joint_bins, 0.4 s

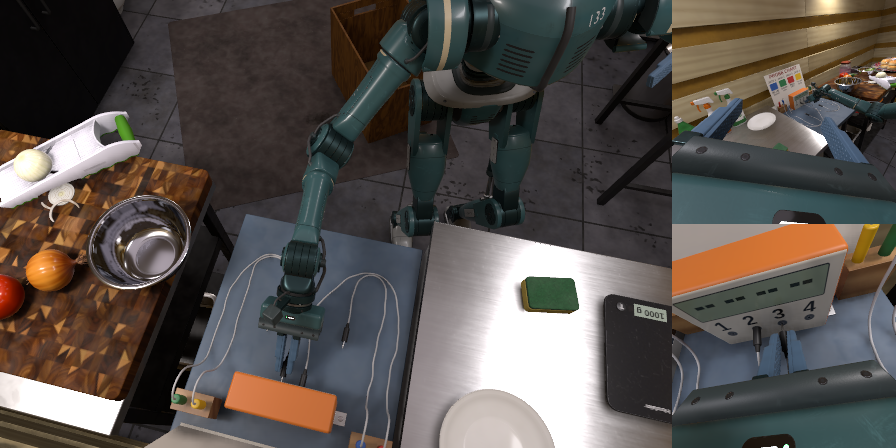R joints 30 42 2 72 -149 55 7, 617 -572 50, 75 -26 -61, -33 -94 0, 11. L joints 61 66 -22 143 -95 43 4, 351 95 403, 54 -84 -7, -79 -47 -39, 110. Torso joints 389. Base. Camera 749 -486 920, -43 4 -90, 12 99 -1

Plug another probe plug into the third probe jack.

144 125 121 107 128 122 120 1 128 127 127 127 127 128 128 255 128 128 128 128
